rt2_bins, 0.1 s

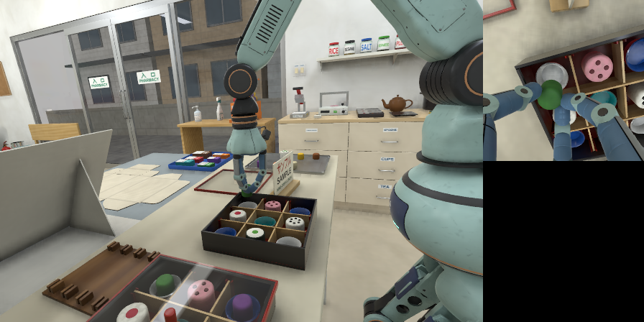R 412 114 86, -1 0 -100, -70 71 1, 15, tips 0 -35 146, 5 2 148, -6 2 147. Base. Camera 196 653 320, 38 -88 -27, -92 -38 -7

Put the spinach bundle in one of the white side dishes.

0 128 128 121 128 128 128 229 128 128 128 128 128 128 128 128 128 128 128 128
